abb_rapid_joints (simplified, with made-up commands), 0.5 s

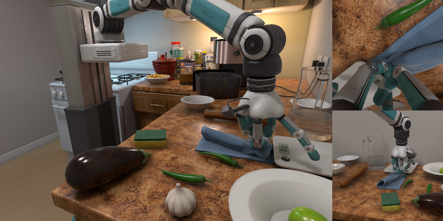R joints 33 77 43 5 58 -114, 687 -384 35, 8 4 -100, 21 98 6, 2, tips 0 0 141, -20 7 93, 8 11 148, -8 11 147, -111 -36 130. Torso joints 852. Camera 596 -879 285, -28 91 -31, 96 28 -3
MoveAbsJ [33.1,76.5,43.2,5.4,58.0,-113.6], v10, fine, tool0;
g_MoveTo 2.1;
Set_thumb [0.0,-0.2,141.2];
Set_index [-19.9,6.5,93.2];
Set_middle [7.5,11.1,147.5];
Set_ring [-7.8,11.0,147.2];
Set_little [-110.9,-36.2,129.7];
Set_torso [851.8];

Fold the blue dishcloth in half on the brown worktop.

MoveAbsJ [33.9,83.8,30.6,7.1,64.6,-120.4], v150, fine, tool0;
g_MoveTo 1.3;
Set_thumb [0.0,0.6,141.5];
Set_index [-19.8,6.6,93.2];
Set_middle [7.3,10.3,146.8];
Set_ring [-7.3,10.3,146.8];
Set_little [-111.7,-36.6,128.8];
